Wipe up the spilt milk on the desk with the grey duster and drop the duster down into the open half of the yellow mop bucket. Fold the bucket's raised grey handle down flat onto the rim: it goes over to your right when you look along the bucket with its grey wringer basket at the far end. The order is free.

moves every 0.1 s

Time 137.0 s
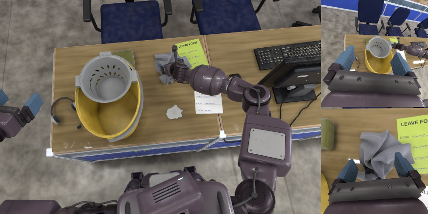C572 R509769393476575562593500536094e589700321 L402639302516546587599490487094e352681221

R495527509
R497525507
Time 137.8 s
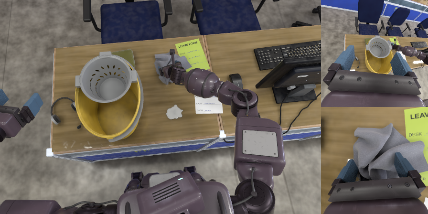C572 R507781396476574562593500536094e580709320 L402639302516546587599490487094e352681221

hold
hold
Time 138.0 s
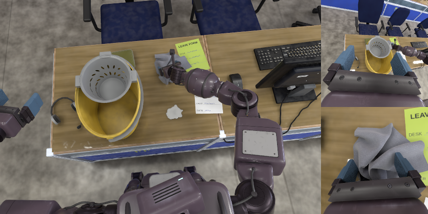C572 R507781396476574562593500536094e580709320 L402639302516546587599490487094e352681221

R500503500500500500490
R500504500500500500490e498499501
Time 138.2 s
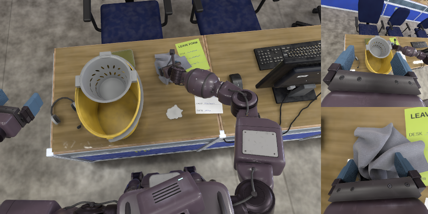C572 R507782396476574562593500536094e580709320 L402639302516546587599490487094e352681221

R500504500500500500490
hold
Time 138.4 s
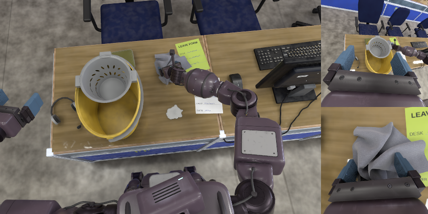C572 R507782396476574562593500536086e580709320 L402639302516546587599490487094e352681221

hold
R500500500500500500490
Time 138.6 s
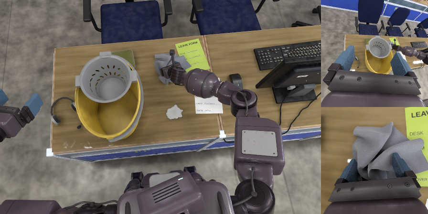C572 R507782396476574562593500536077e580709320 L402639302516546587599490487094e352681221

R500500500500500500490
R500500500500500500490
